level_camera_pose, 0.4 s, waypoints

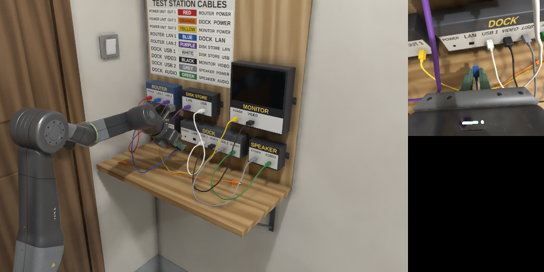R -90 527 1210, 48 70 53, 74 0 -67, 14. Base. Camera 1426, 0 37 93, 100 0 0
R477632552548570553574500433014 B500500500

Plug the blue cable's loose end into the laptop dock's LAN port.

R484630561545569556578499438000
